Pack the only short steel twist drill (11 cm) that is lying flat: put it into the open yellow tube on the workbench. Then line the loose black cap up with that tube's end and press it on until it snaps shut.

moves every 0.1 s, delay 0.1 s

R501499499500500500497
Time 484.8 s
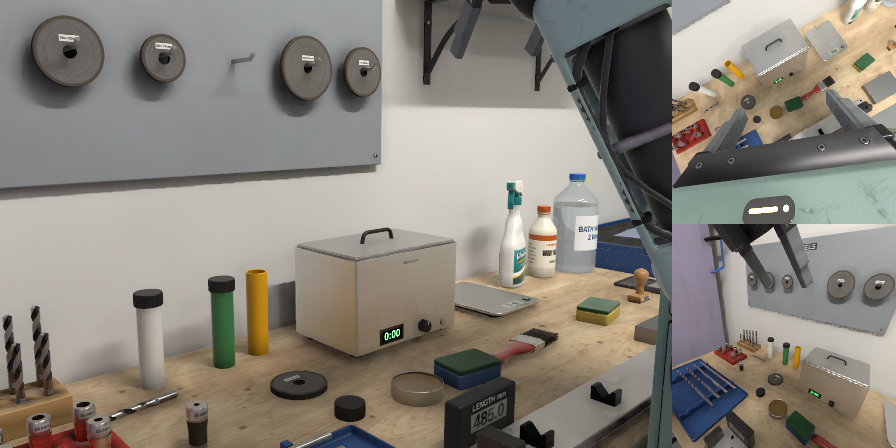C510 R553478465482578560593494536110e537468357

R498503500499501501500
R492510500497503501492
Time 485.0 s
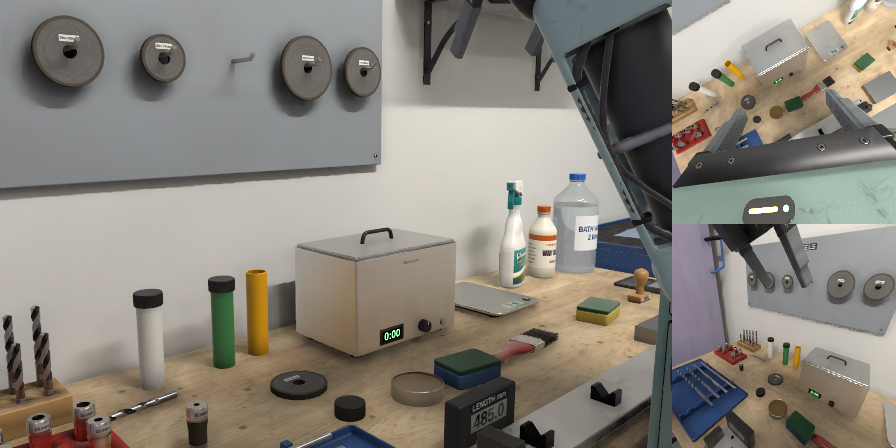C510 R553478465482578560593494536110e537468357

R483519500494506503500
R475526500491509504493
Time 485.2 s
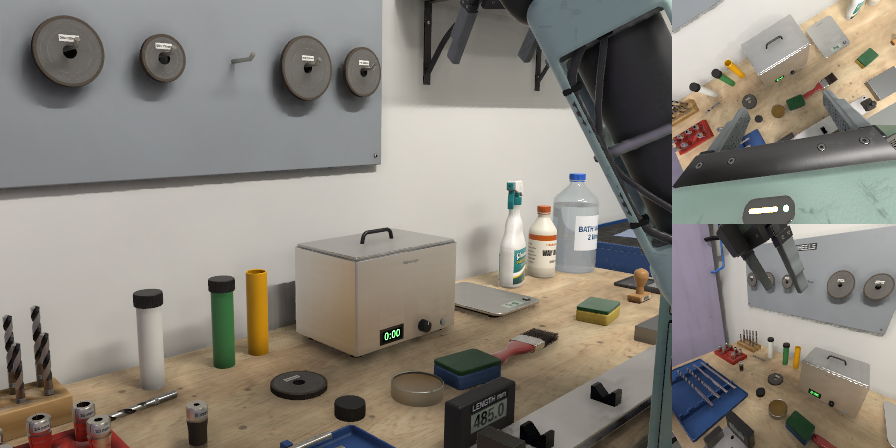C510 R550481465483579558594496534102e536469357

R469531501489511504500
R465535501488513505493
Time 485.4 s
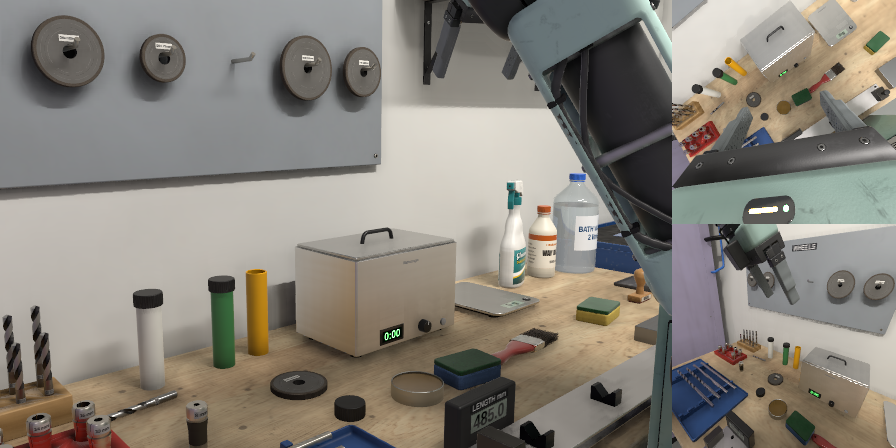C510 R545487465484583554596501527095e533471358

R464537501487513505500
R464537501487513505493
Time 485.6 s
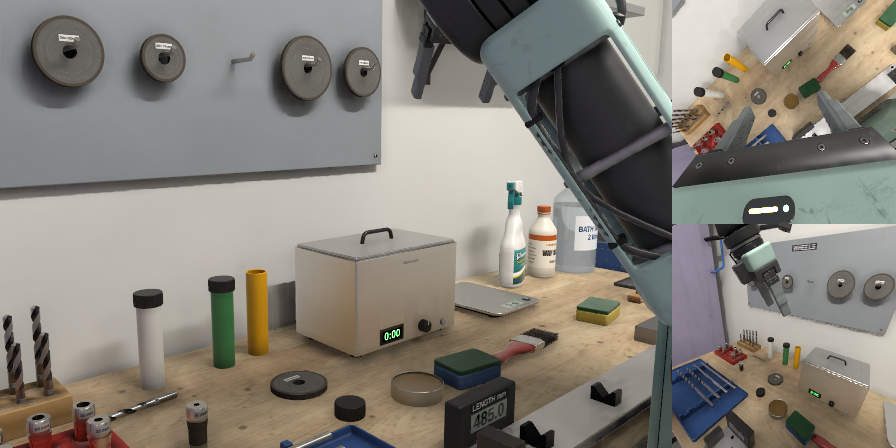C510 R537495466486587548598507517088e527475360

R464536501488512506500
R464536500488513506492
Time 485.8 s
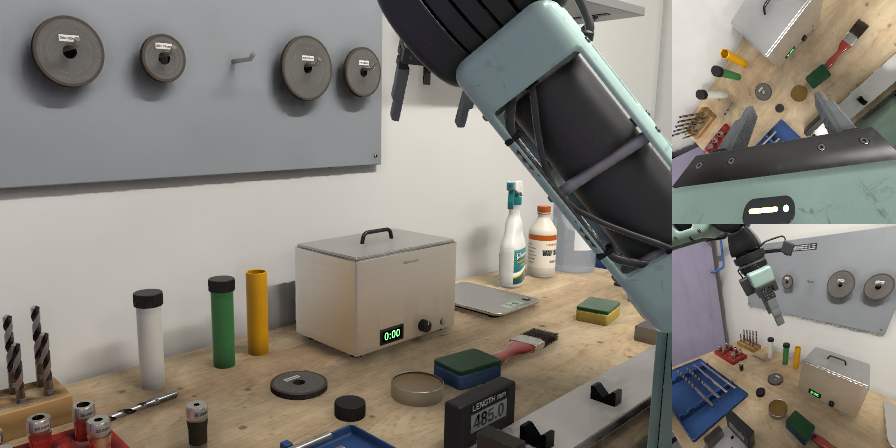C510 R529503466487590541599511507081e523478363

R464536500487513505500
R463537500487512505491
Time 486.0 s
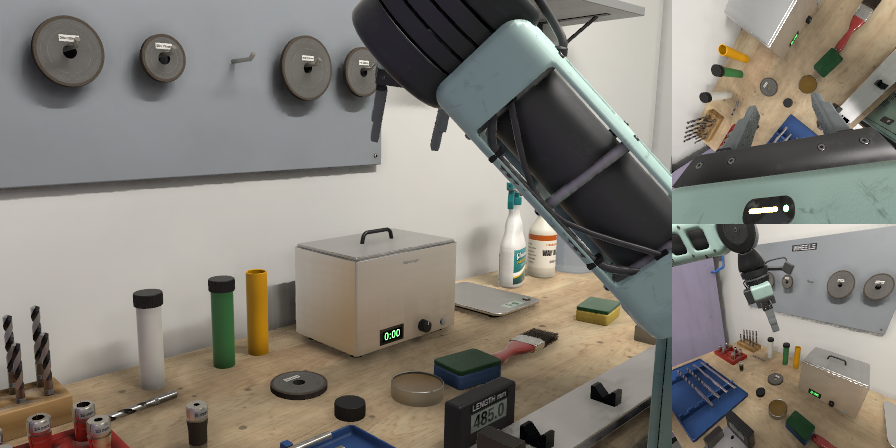C510 R521510466487593534599515496073e519482366

R463536501488512506500
R463536501488513506493
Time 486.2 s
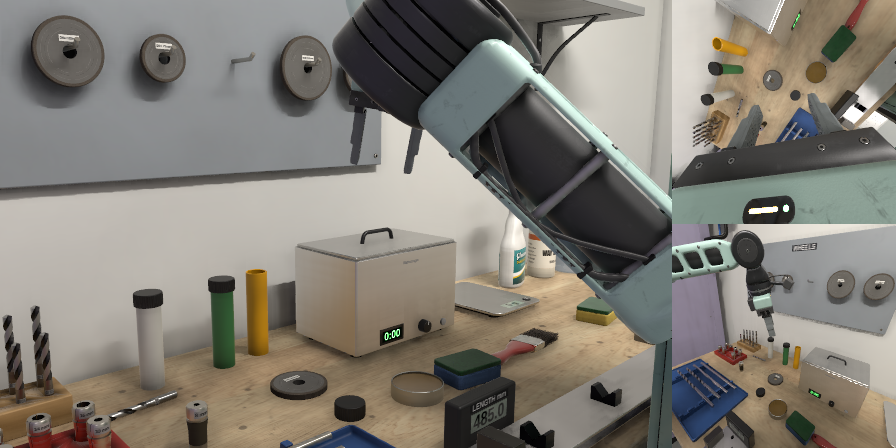C510 R513518466486595526597518486064e516486369

R463536500487513506500
R463535500487513506494
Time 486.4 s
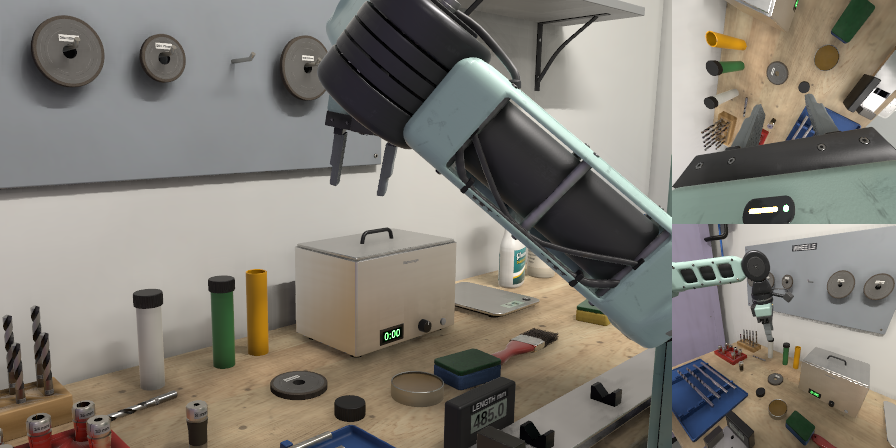C510 R505526467484597519595520475057e513490372

R463535500488513506500
R463535501488512506495e488522518
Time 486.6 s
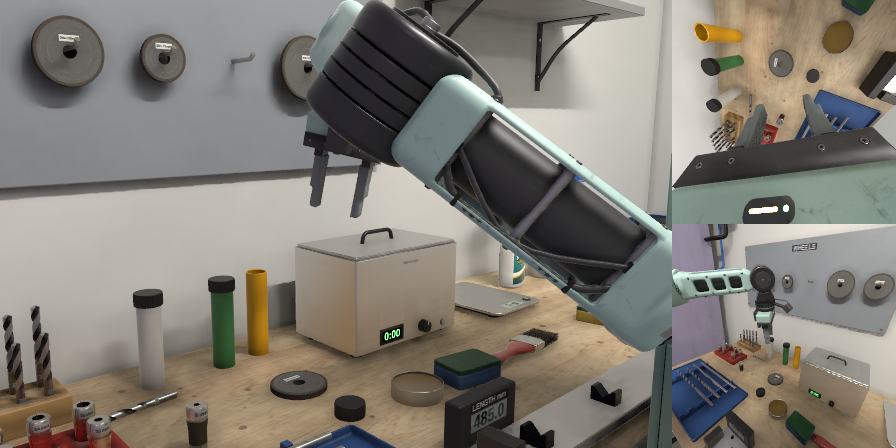C510 R497534467482598512591521464051e510493376

R462535501487512506500
R463535501488513506495
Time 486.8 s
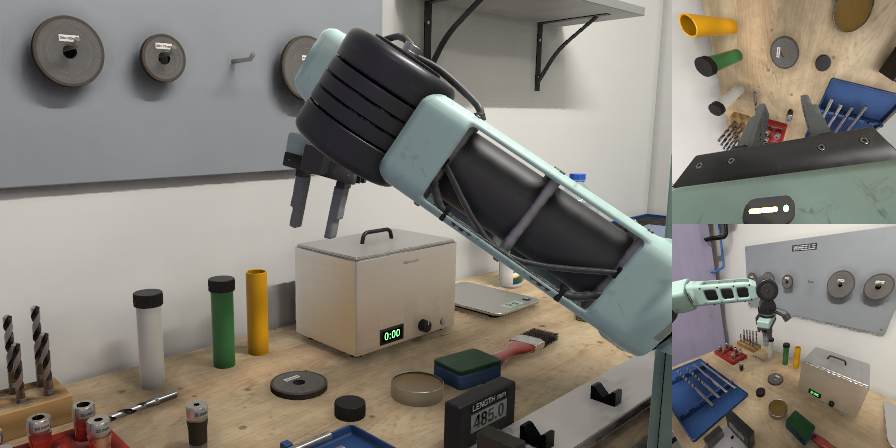C510 R489541467479598505587521454046e508498379

R463534501488513506500
R461535501488513506497
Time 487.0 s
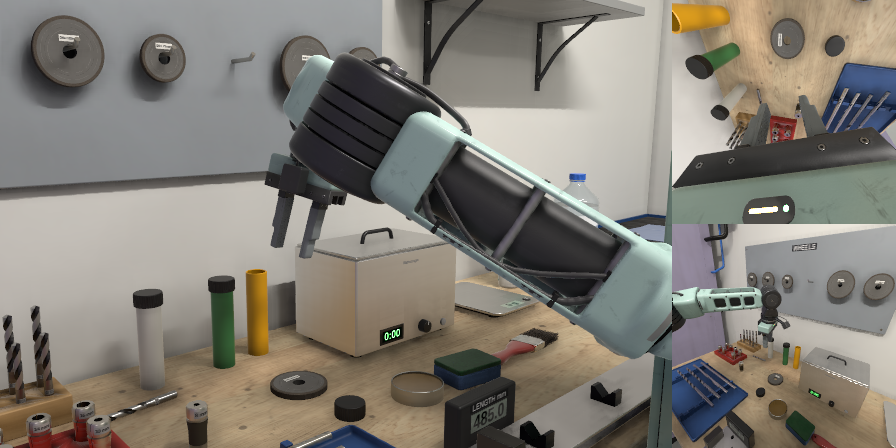C510 R481549467475597498581520445041e506502384

R461535502487513506500
R461535501487513506500
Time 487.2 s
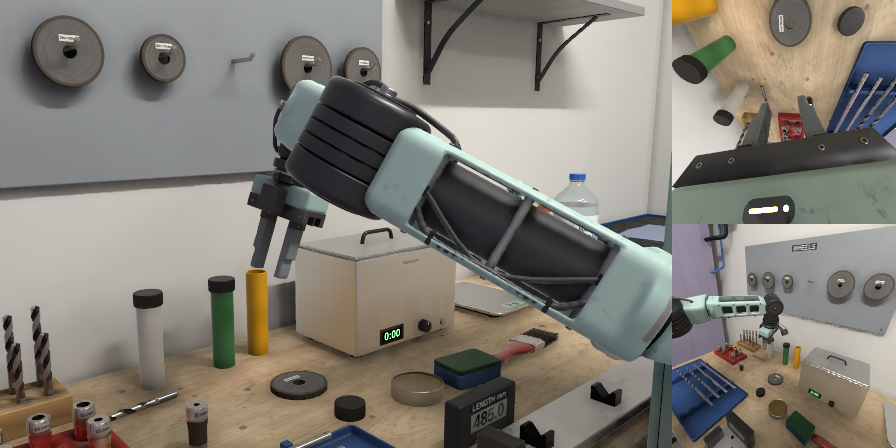C510 R473557468471595492575517436038e505506388

R463533502488512506500
R462534502488512506497
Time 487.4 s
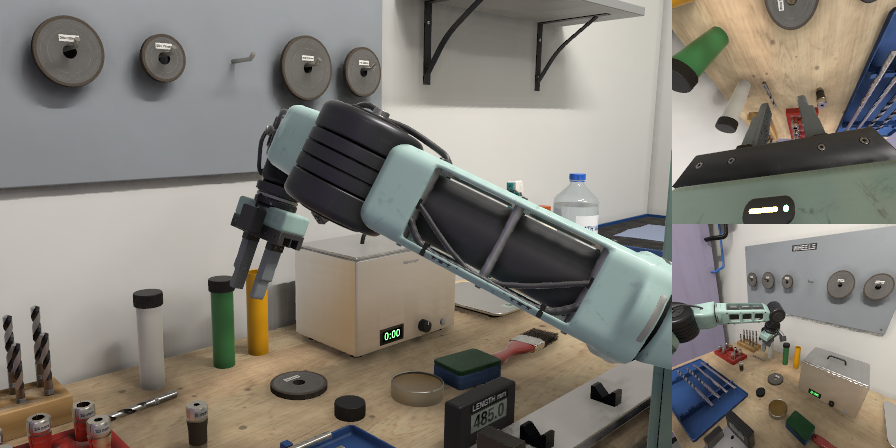C510 R466562468468594487569514429038e504511392

R461535502488513506500
R461535502489513505497
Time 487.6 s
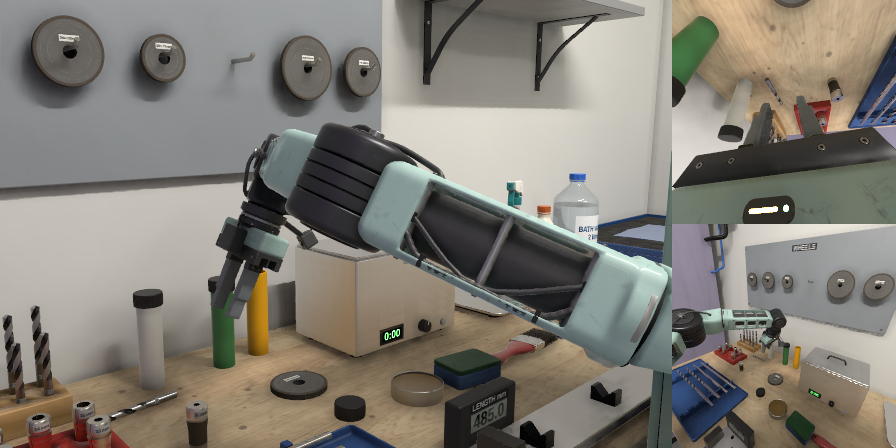C510 R456572469462590481560509421035e503516397

R464534502490511505500
R468532502491509505500
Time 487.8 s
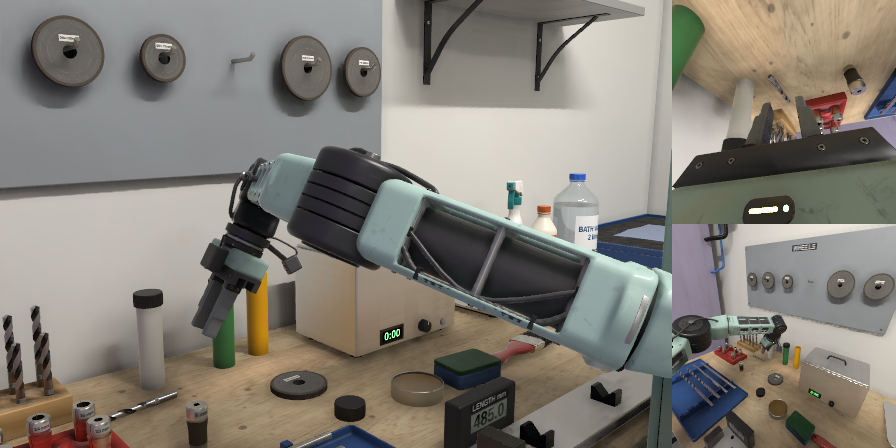C510 R448579469457587477553504415032e503522401

R477525502495506504500
R486518502
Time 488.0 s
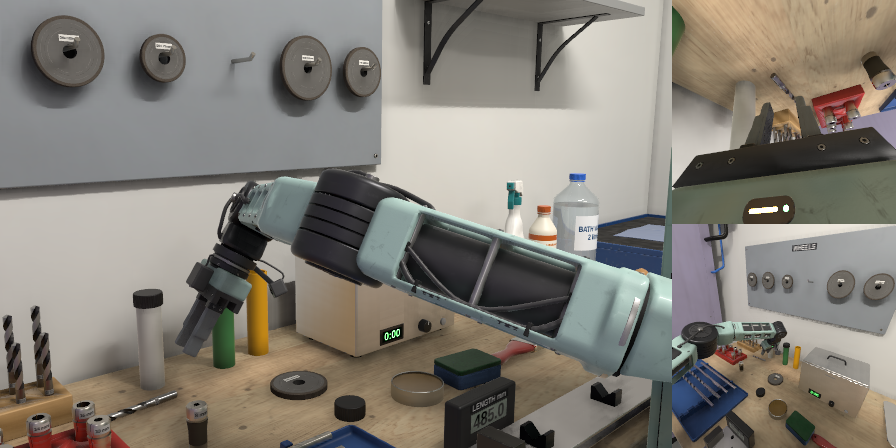C510 R442586469453584474548500412032e504528406

R494510501
R498503500500500500500
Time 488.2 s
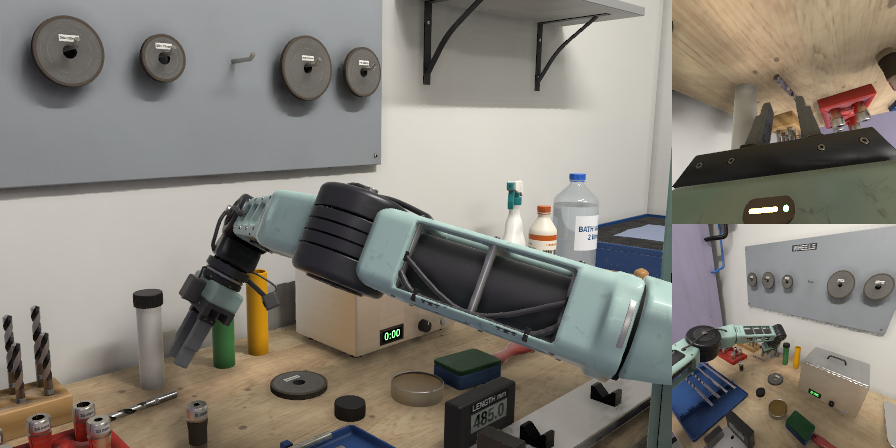C510 R439590470452584475547500411032e504531407

hold
R501499500
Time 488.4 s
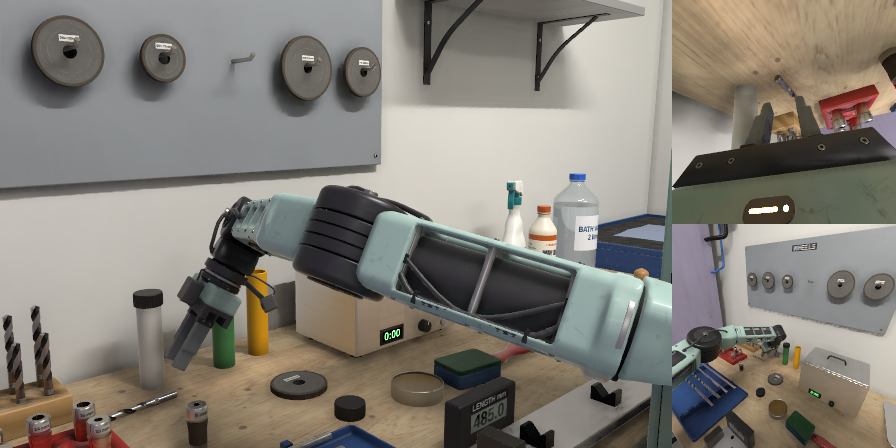C510 R439590470452584474546499411032e504532408

hold
R500503499
R498511499
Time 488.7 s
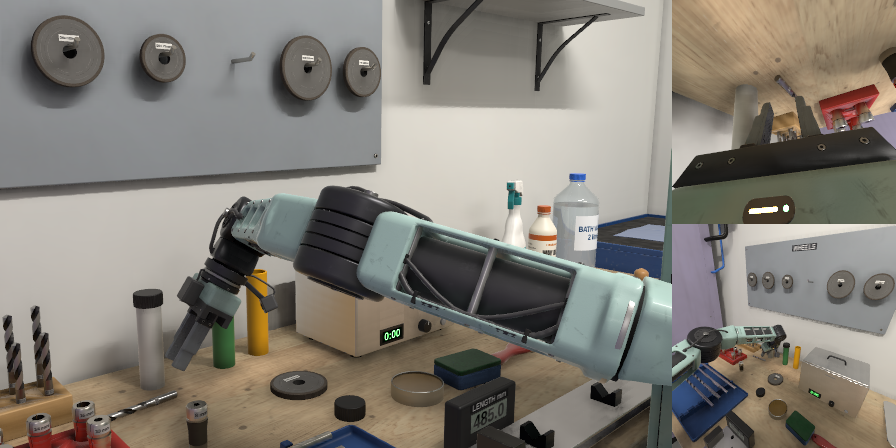C510 R439590470452584474546499411032e504532408

R496519498
R495522497
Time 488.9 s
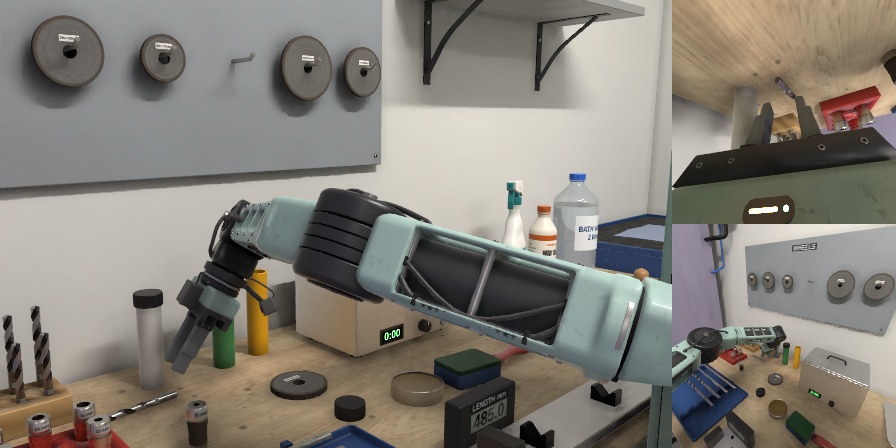C510 R438592470452584474547500412032e504533408

R496521497
R497517498
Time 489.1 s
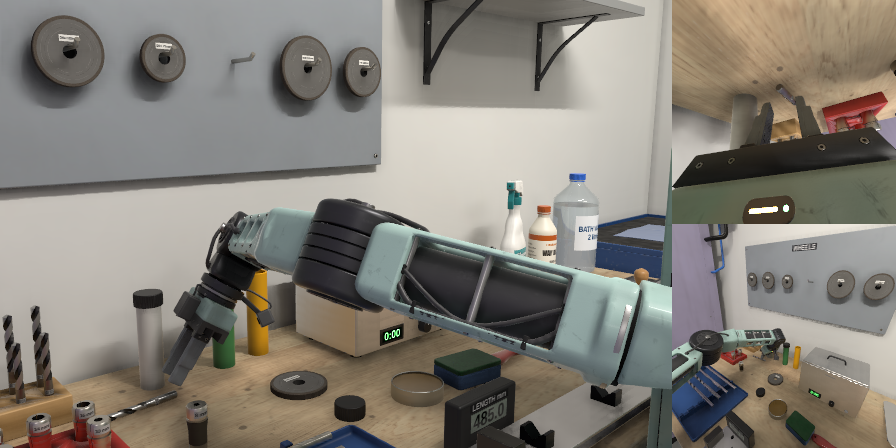C510 R437597469452584474547500412032e503536409

R498510499
hold
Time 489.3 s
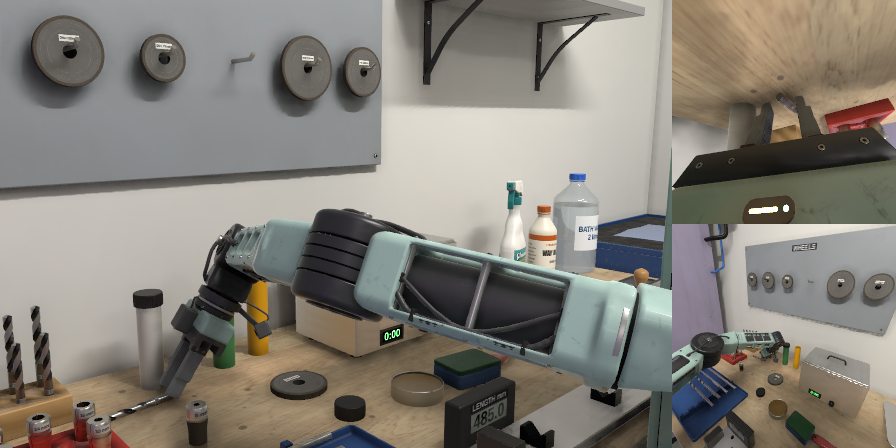C510 R436601469452584474547500412032e503538409

hold
R501498500500500500468
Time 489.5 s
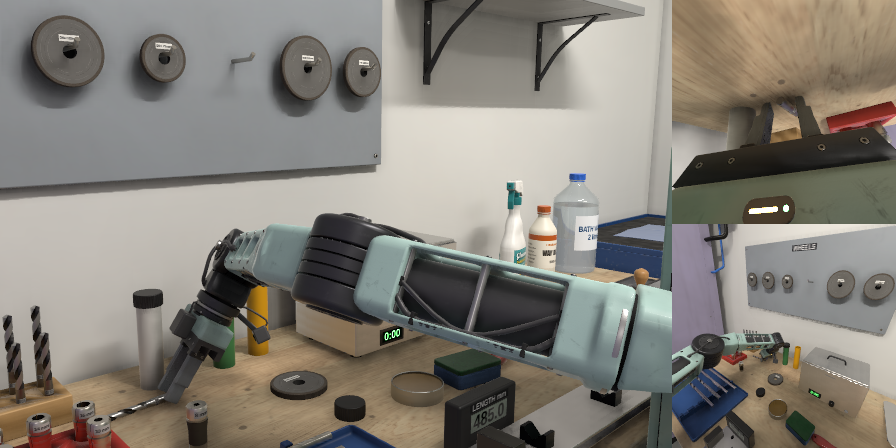C510 R436602469452584474547500412032e503539409

hold
hold
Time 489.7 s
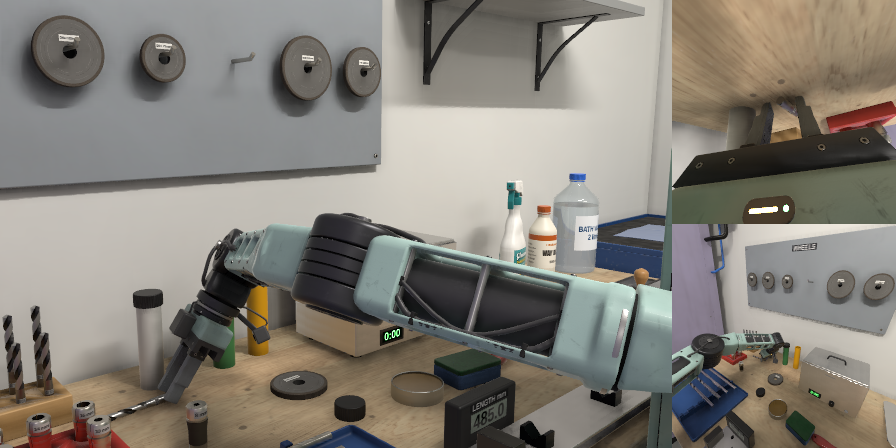C510 R436602469452584474547500412032e503539409

hold
hold
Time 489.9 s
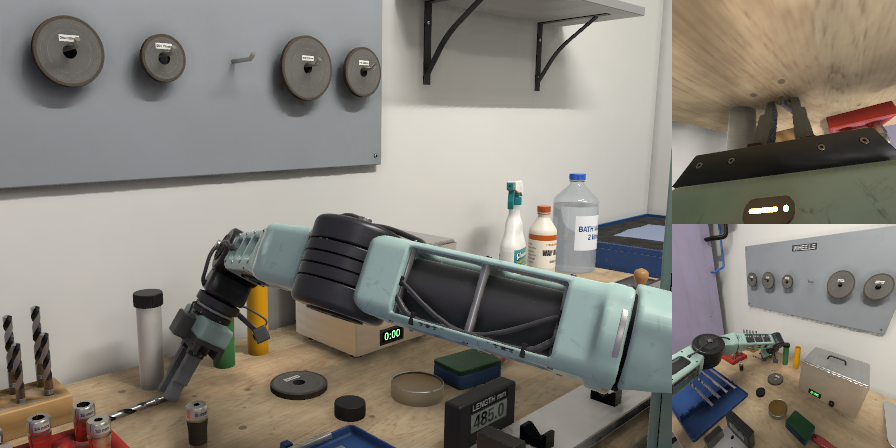C510 R436602469452584474547499412011e503539409

hold
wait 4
R502499499
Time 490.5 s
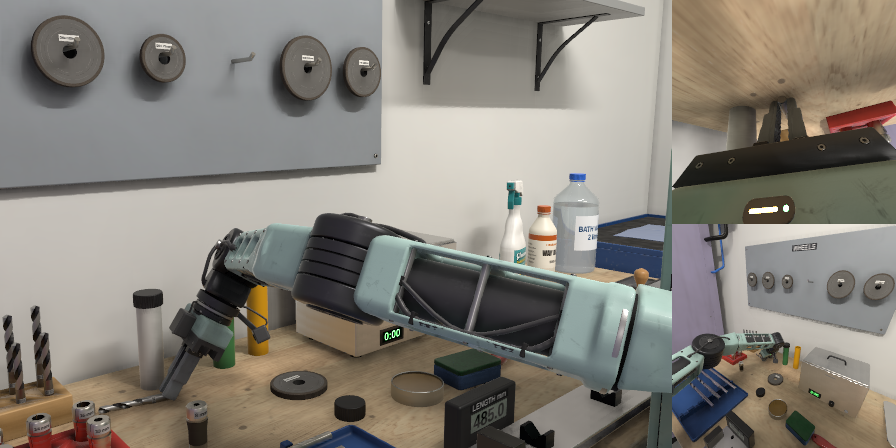C510 R436602469452584474547499412011e503539409

hold
R502499499
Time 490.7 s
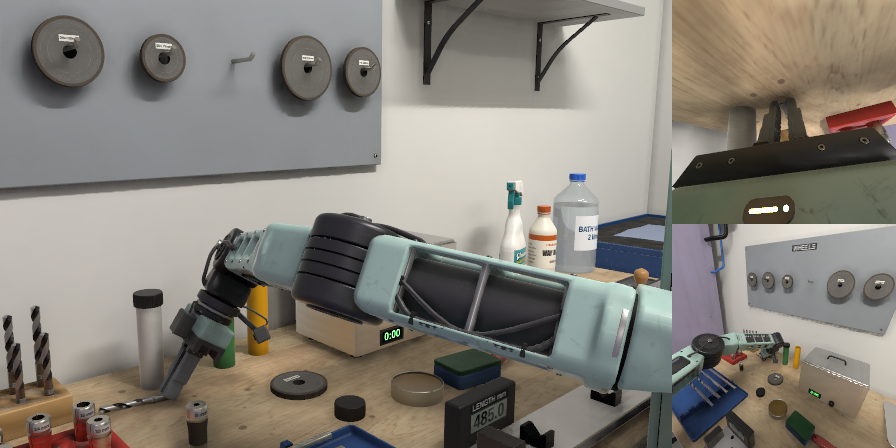C510 R436602469452584474546499411011e503539409

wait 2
R501497500
R502490501502499500500
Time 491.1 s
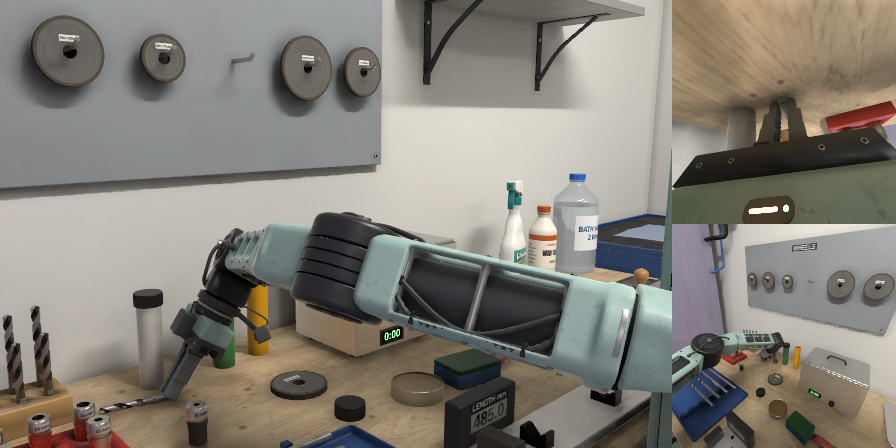C510 R436602469452584474547499411011e503539409

R504480503504497499500
R507467505508495497500
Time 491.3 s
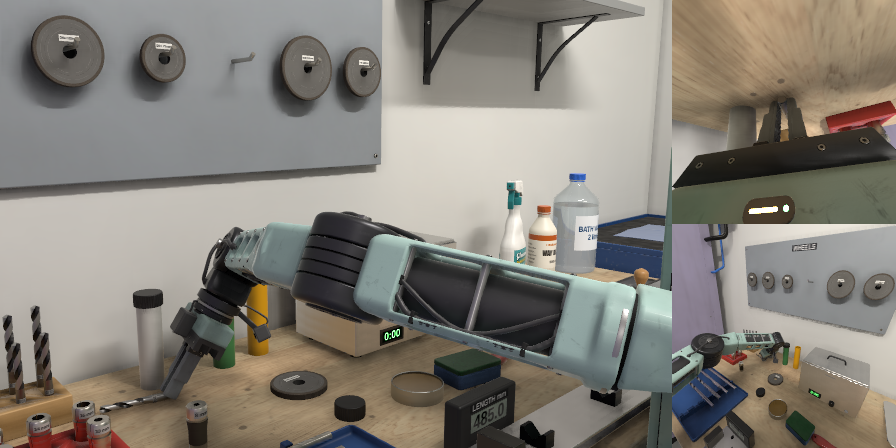C510 R436602469452584475547500412011e503538408

R511459507511493495500
R514458508513491494500
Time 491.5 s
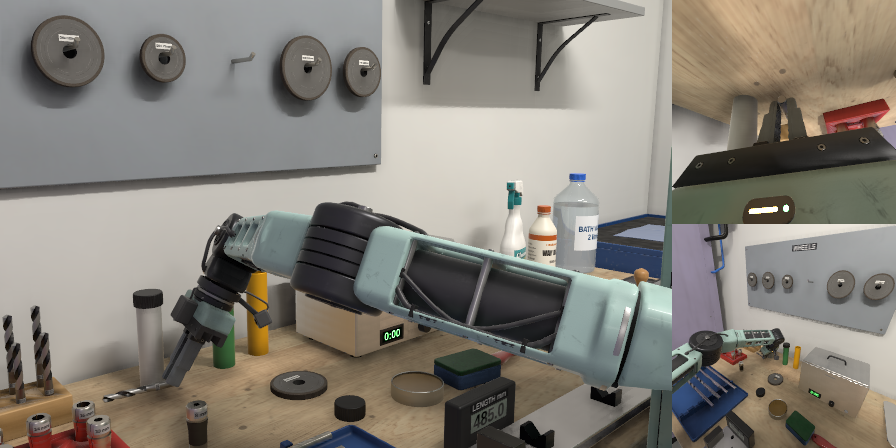C510 R437595470455587478550504413011e503535408

R518462509514490494500
R519468509514490493500
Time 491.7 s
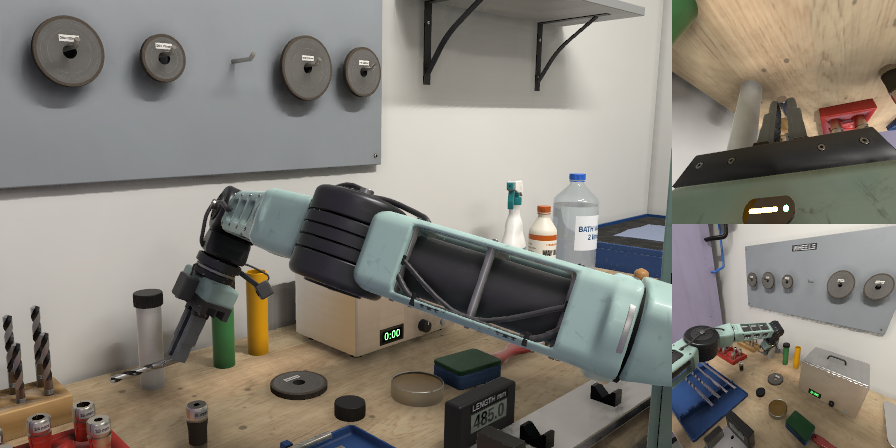C510 R440586472460590483556509417011e503530406

R519471509515490493500
R520474509515490493500e496490484
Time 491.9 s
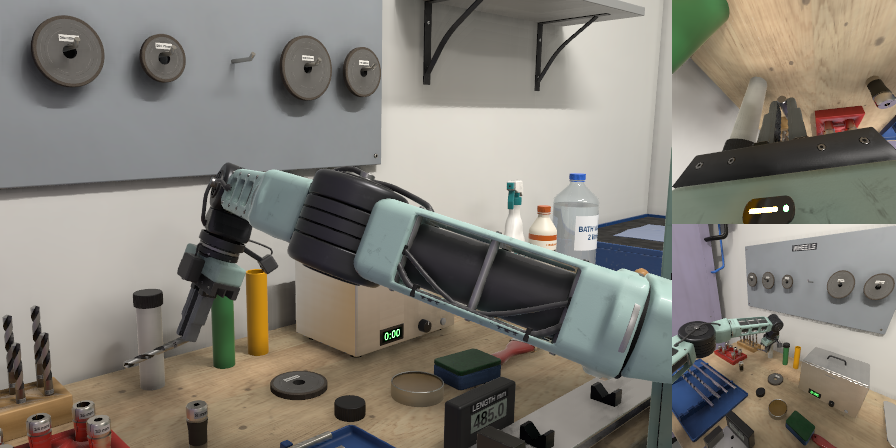C510 R444580473465593490562515423011e503526403

R521475508515490493500e495491481
R521476509515490493500e495492482
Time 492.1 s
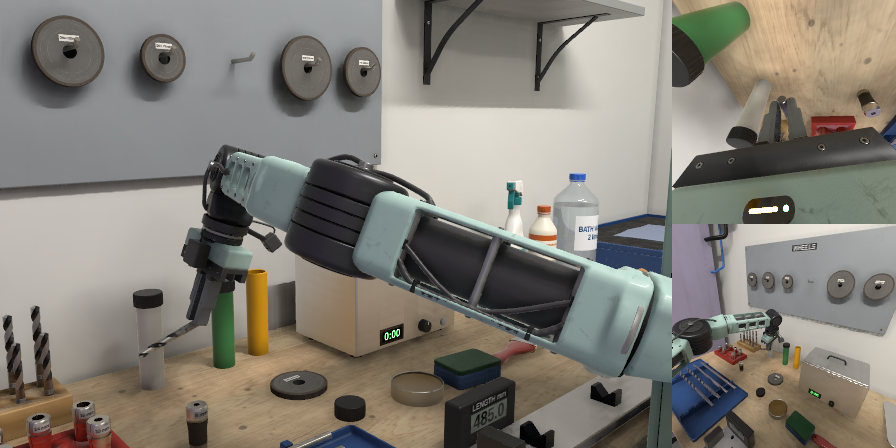C510 R447574475471596498568519430011e502524400

R520475509515490494500
R520476509515490493500
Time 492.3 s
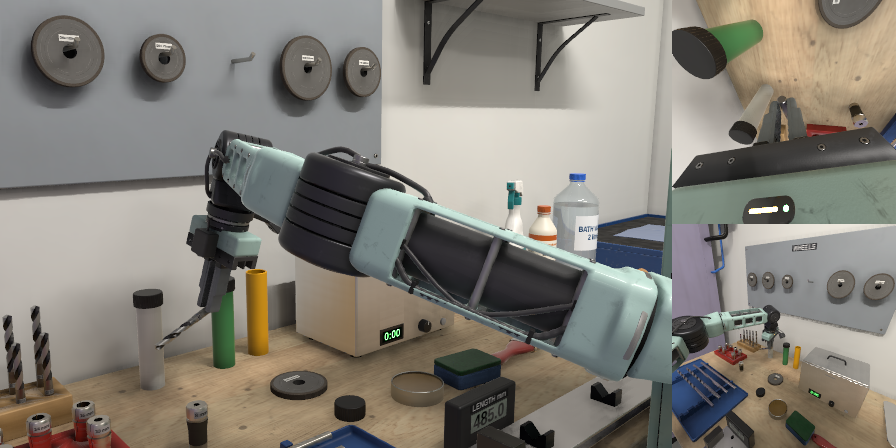C510 R452570477475597506574523437011e501522396

R520476509515490493500
R518476510515490493500
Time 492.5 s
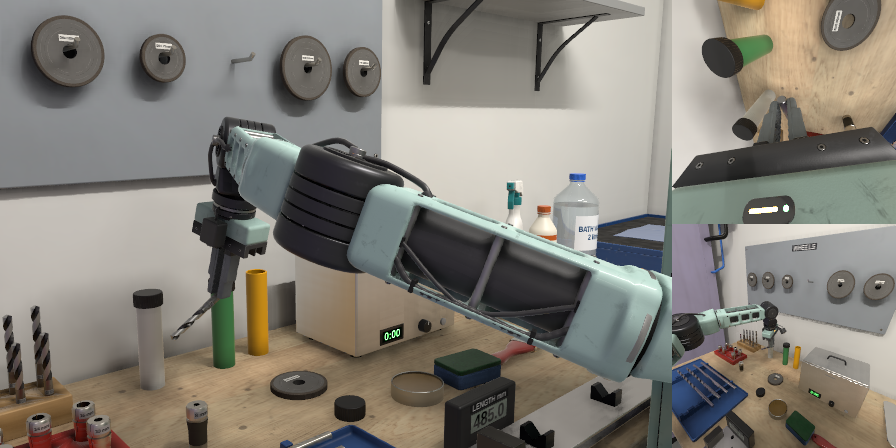C510 R454566479478597513578525443011e500520392

R516475511515490493500
R511475514515490493500
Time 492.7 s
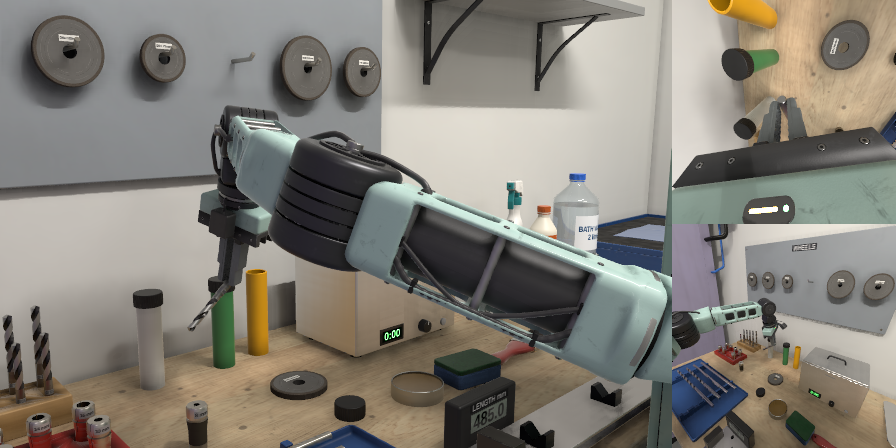C510 R459560481483595524585527454011e499519389

R508474517515490494500
R504474519515490494500
